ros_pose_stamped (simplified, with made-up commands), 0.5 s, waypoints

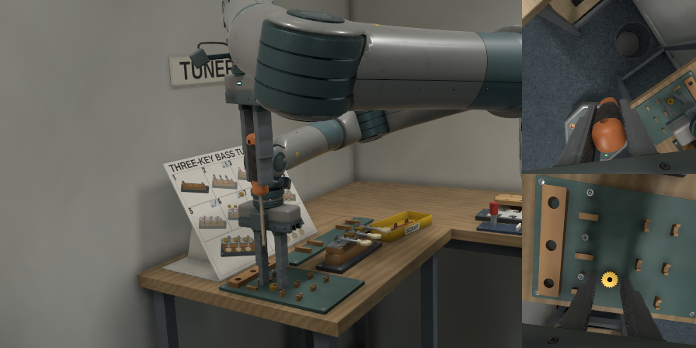R 597 144 28, 0 -1 -100, -99 14 0, 35. L 503 350 300, -1 0 -100, 80 -59 0, 33. Base. Camera 67 1153 475, 47 -86 -19, -88 -46 -6
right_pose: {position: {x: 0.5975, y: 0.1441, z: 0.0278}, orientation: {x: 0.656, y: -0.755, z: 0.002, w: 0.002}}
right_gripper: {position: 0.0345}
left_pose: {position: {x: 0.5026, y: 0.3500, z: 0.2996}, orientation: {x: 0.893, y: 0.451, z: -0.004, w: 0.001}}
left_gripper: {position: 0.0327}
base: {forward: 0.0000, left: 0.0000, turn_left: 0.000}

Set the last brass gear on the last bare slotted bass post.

right_pose: {position: {x: 0.5972, y: 0.1443, z: 0.0216}, orientation: {x: 0.656, y: -0.755, z: 0.002, w: 0.001}}
left_pose: {position: {x: 0.5024, y: 0.3502, z: 0.2999}, orientation: {x: 0.893, y: 0.451, z: -0.004, w: 0.001}}
left_gripper: {position: 0.0229}
base: {forward: 0.0001, left: -0.0001, turn_left: 0.000}
